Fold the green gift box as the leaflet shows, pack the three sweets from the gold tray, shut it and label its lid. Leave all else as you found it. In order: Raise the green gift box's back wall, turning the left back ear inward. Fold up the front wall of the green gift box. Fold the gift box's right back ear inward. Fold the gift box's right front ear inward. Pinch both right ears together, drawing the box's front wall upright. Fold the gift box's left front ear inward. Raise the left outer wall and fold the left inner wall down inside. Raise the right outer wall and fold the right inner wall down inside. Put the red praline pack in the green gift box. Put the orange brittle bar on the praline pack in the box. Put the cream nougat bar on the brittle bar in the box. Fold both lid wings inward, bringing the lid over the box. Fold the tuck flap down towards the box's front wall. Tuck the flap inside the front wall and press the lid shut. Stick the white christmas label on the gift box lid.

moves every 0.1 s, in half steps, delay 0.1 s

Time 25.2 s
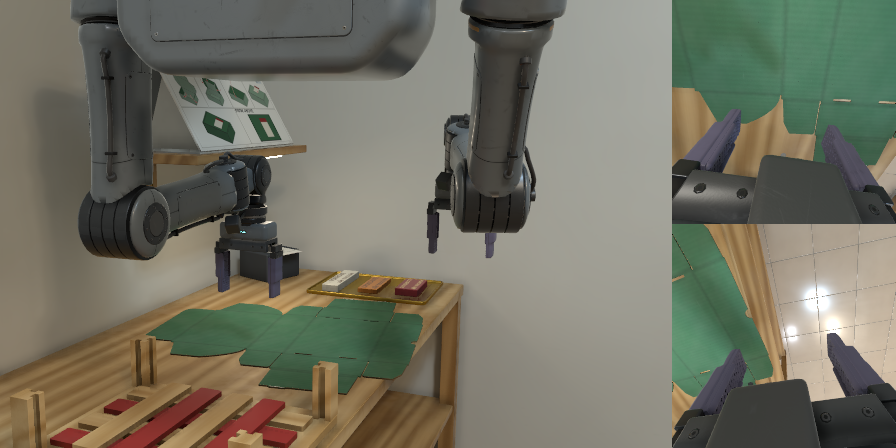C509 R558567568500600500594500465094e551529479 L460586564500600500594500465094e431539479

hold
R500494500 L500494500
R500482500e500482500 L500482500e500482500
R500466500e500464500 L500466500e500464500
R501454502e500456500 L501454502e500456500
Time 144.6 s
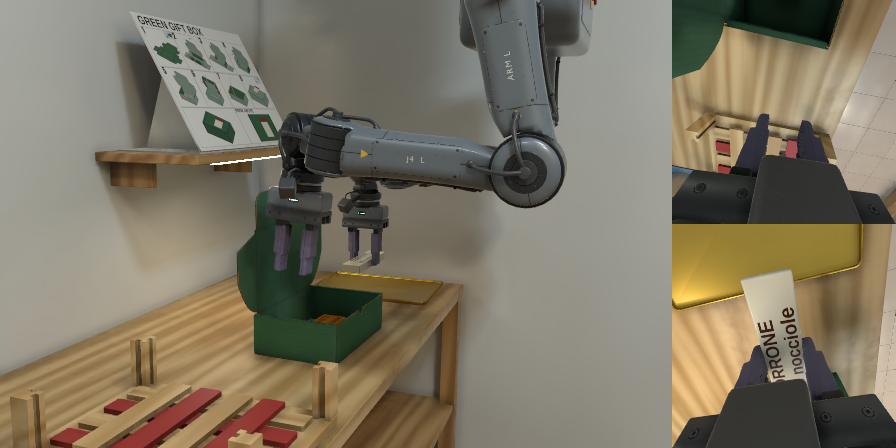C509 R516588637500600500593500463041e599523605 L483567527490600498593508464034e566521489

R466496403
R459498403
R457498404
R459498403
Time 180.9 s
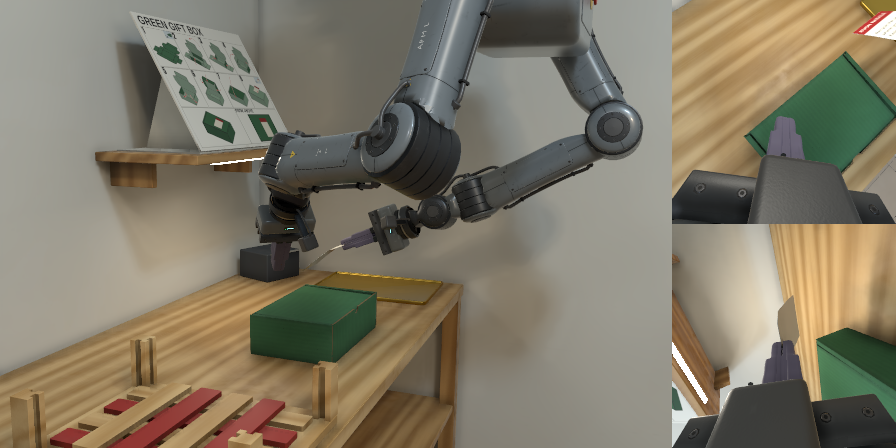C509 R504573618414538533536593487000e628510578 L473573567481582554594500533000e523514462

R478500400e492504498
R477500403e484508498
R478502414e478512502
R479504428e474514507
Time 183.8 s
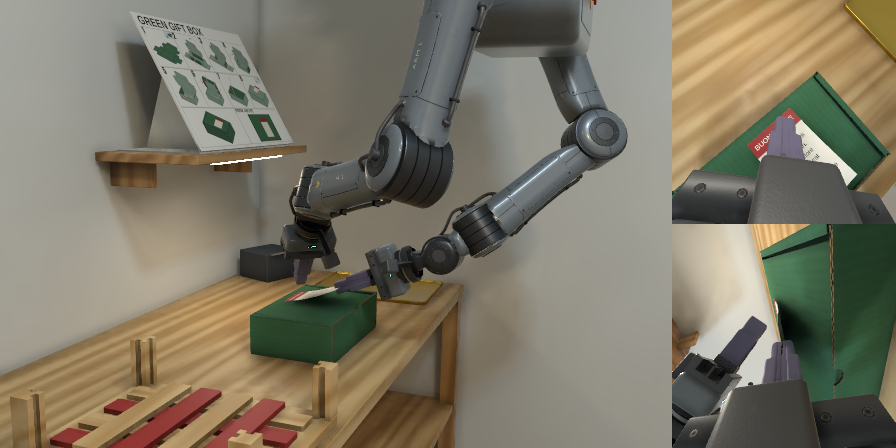C509 R501587581412537530535593487000e619514580 L482587591481582554594500533000e525520480

R508520497 L500526500
R504512500 L499522498
L500518500
L500510500
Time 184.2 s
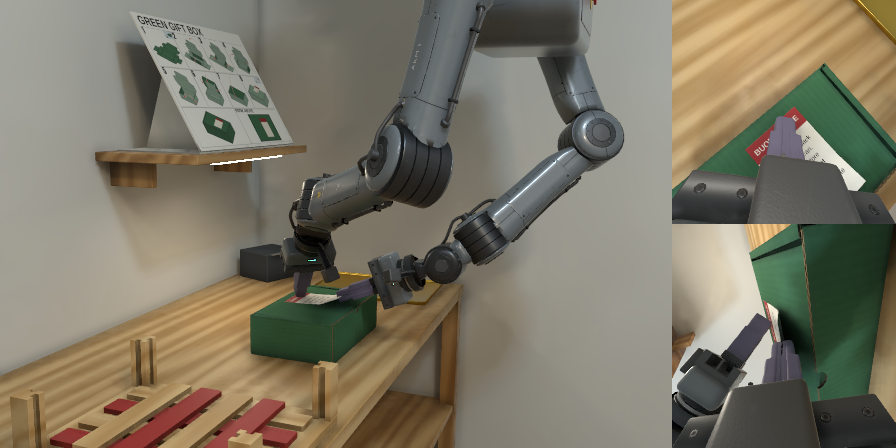C509 R502591580412537530535593487000e618515579 L482592591481582554594500533000e525520482

hold
hold
R502500499500500500512
hold
hold
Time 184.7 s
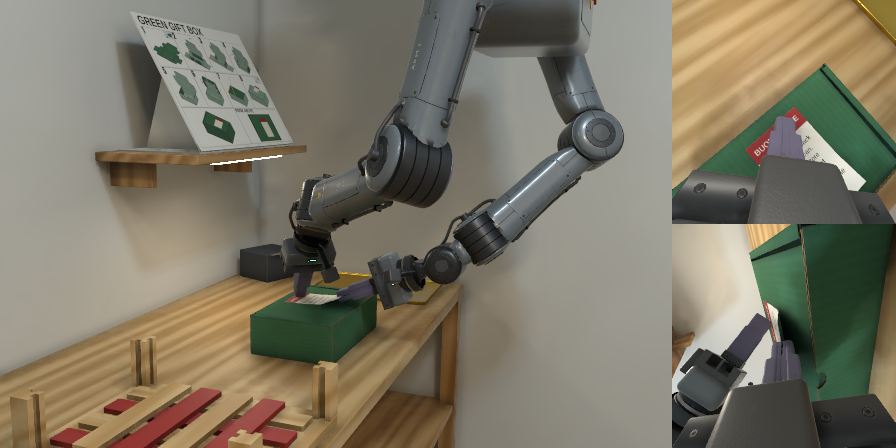C509 R502591580412537530535593487000e618515579 L482592591481582554594500533000e525520482

hold
hold
hold
hold
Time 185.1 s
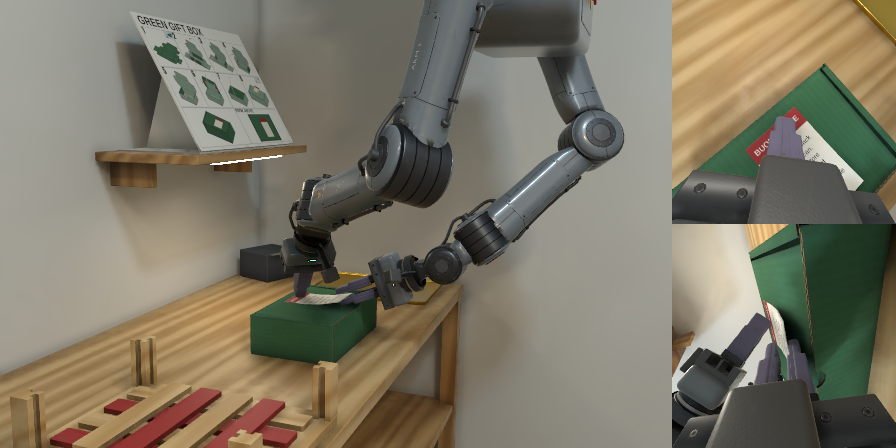C509 R502591580412537530535593487012e618515579 L482592591481582554594500533000e525520482

hold
R506496498
R516492495
R526490493
R534488490
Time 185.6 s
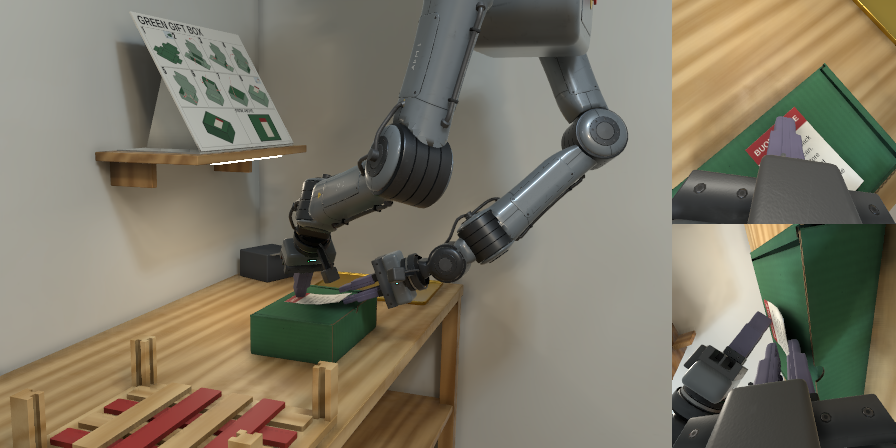C509 R505590579412537530535593487012e620514579 L482592591481582554594500533000e525520482

R548480500498500494500
R560470523494500487500
R561464551494500483500e579472542
R551460574492500481500e573474553
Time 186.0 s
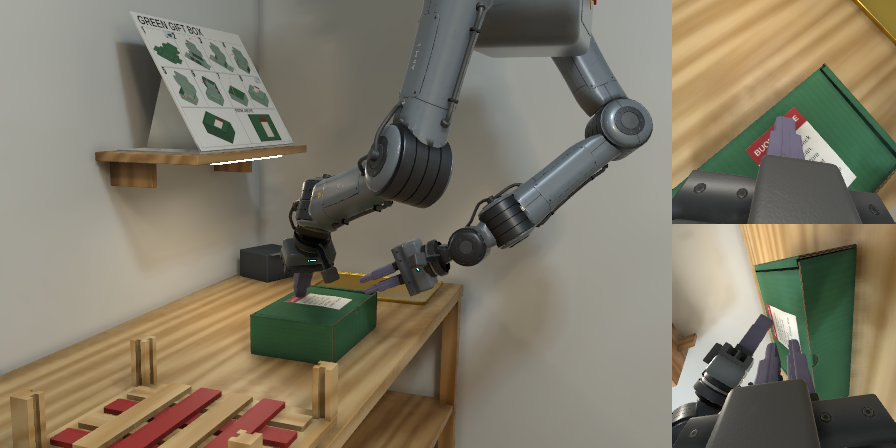C509 R516585582415544529541590484012e631509580 L482592591481582554594500533000e525520482

R539458587492500481500 L503502498
R537458590494500483500 L506490498
R537458590494500483500 L519482492
R538458592494500483500 L536488486
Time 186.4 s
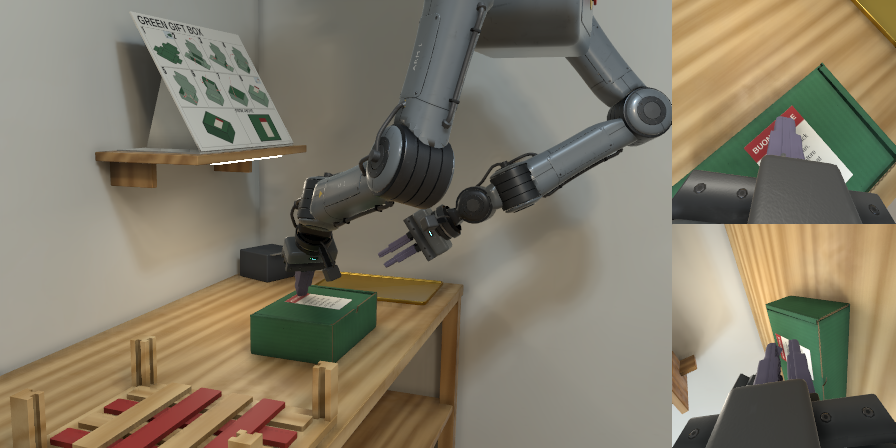C509 R525575601422557526554582479012e645504592 L483591591481582554594500533000e525520481

R530468569496500486500 L544502483
R515486531 L536510486
L520516490
L507520493
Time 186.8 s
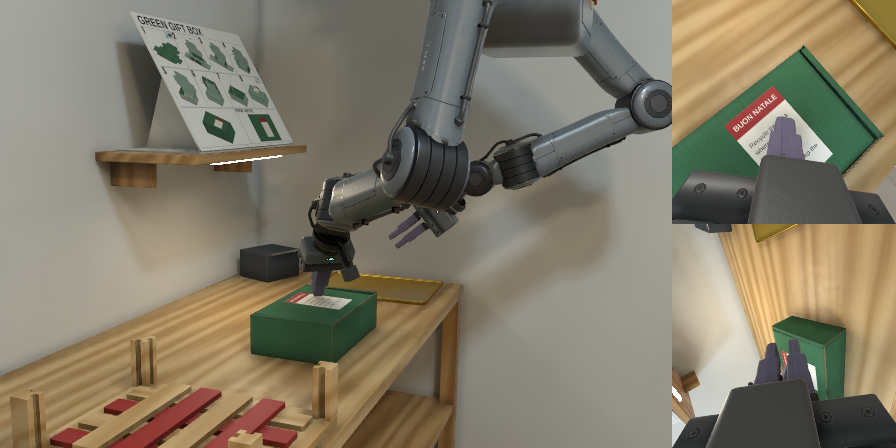C509 R530570613427564524560577478012e652499602 L491591588481582554594500533000e529520476

L508510497
L509490499
L520484494
L535488487e510496475
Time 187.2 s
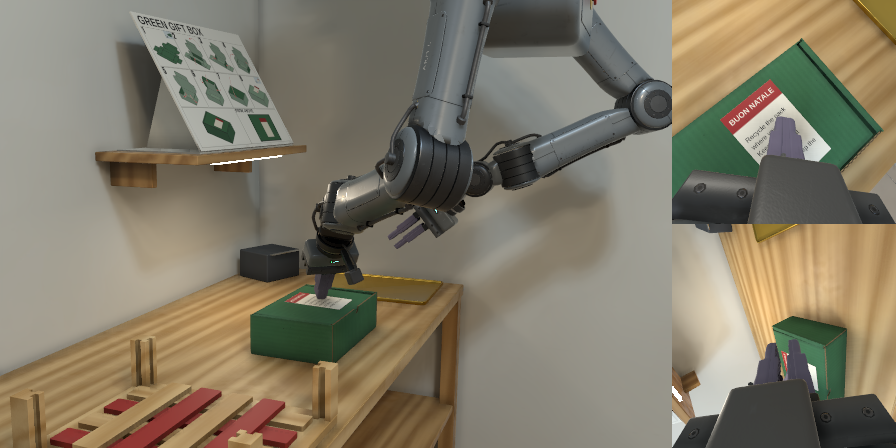C509 R530570613427564524560577478012e652499601 L493591587481582554594500533000e530520475

L540500484
L532508487
L520514494
L511518498
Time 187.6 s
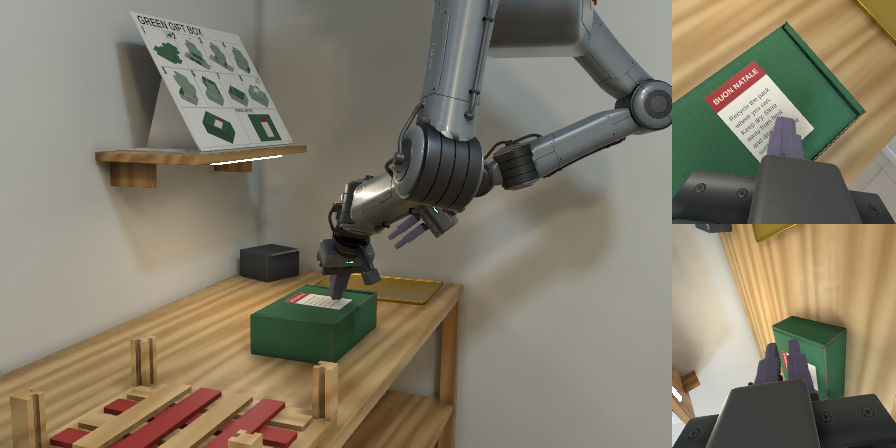C509 R530570612427564524560577478012e652499601 L500591584481582554594500533000e533520471

L504516500
L503510498
hold
hold
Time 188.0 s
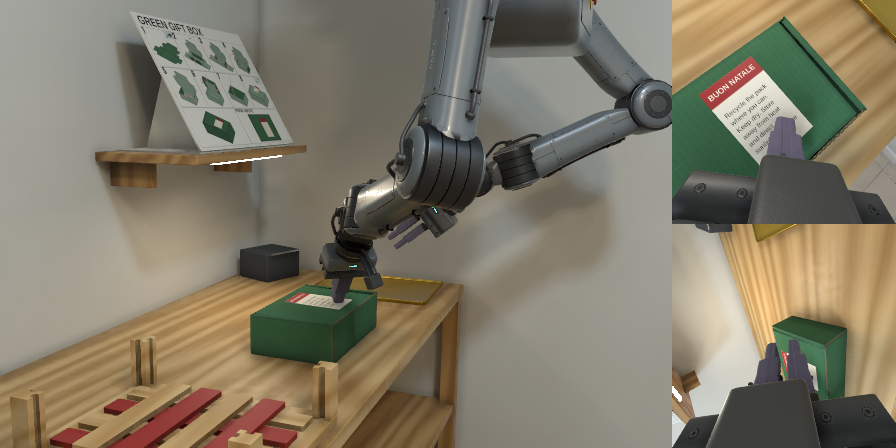C509 R530570612427564524560577478012e652499601 L501593584481582554594500533000e533520471

hold
R500500500500500500540 L502482499500500500540
R501500502500500500540 L503456493500500500540
R500500500500500500540 L501444468500500500540
R500500500500500500540 L500450438498500501540
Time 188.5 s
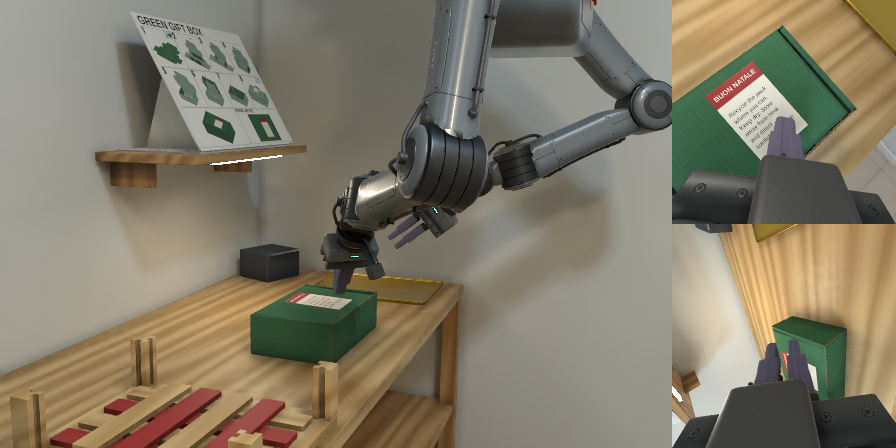C509 R530570613427564524560577478012e652499602 L501587582481582555594500533000e534519469

R501500497500500500540 L499454415500500500540
R502500499500500500540 L500458407500500500540
R500500500500500500540 L500458405500500500540
R500500500500500500540 L500460405500500500540
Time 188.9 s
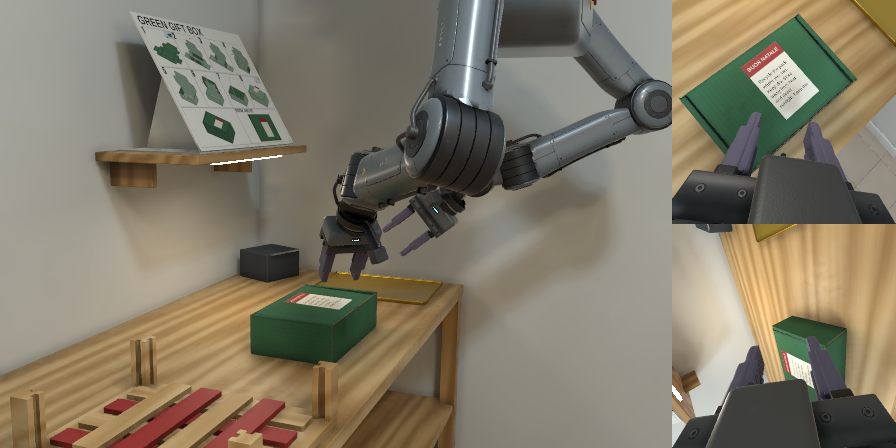C509 R530570612427564524560577478058e652499602 L502576564481582554594500533058e535512452

R500500500500500500529 L502460403500500500529
L502462411
L501476447
hold
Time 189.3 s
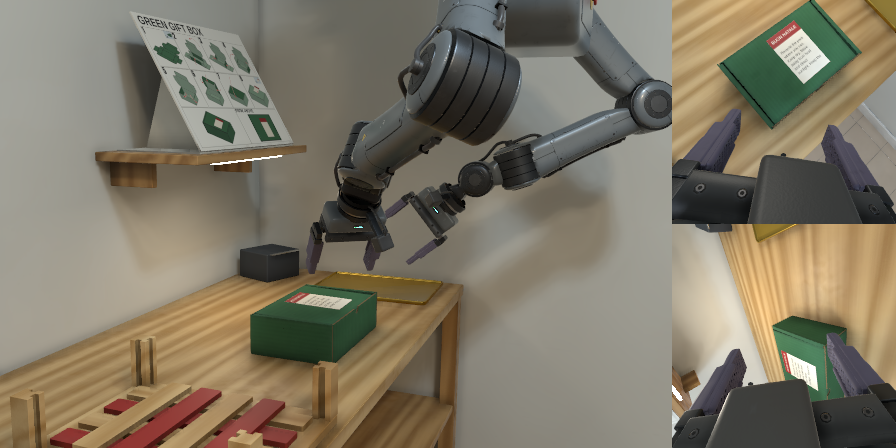C509 R530570612427564524560577478094e652499602 L502568543480582554594501533094e533496432

R499500503 L499500503
hold
hold
hold
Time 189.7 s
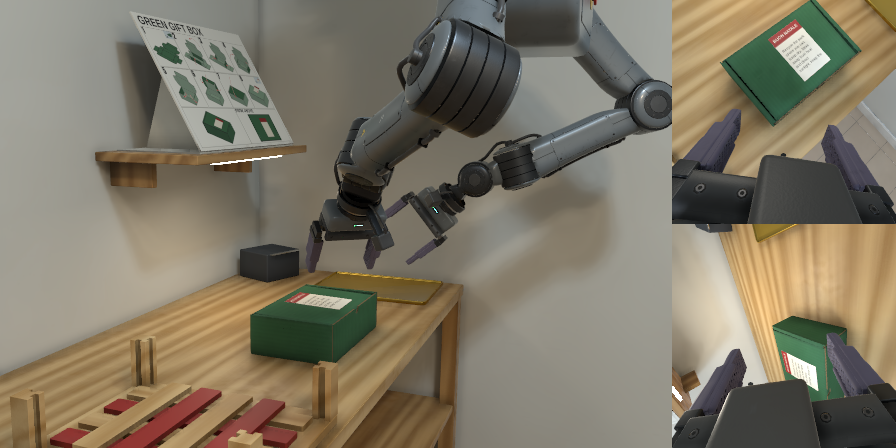C509 R530570612427564524560577478094e652499602 L502567543481582554594500533094e533494430

hold
hold
hold
hold
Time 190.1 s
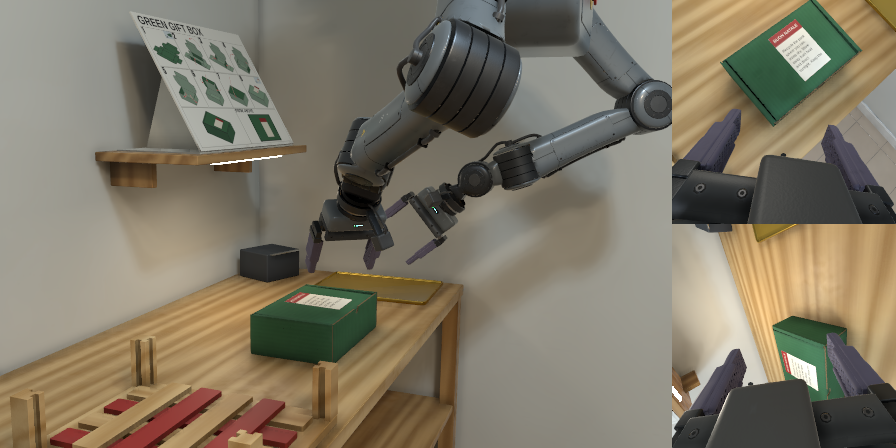C509 R530570612427564524560577478094e652499602 L502568543480582554594500533094e533494430

hold
hold
hold
hold
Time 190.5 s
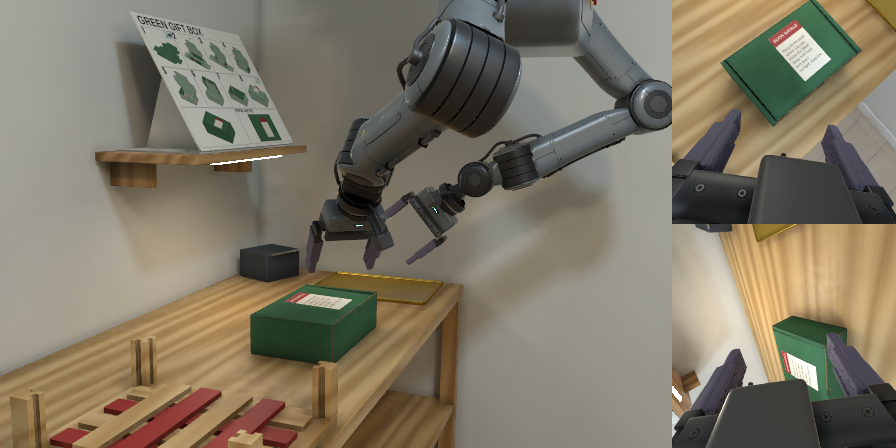C509 R530570612427564524560577478094e652499602 L502568543480582554594500533094e533494430

done
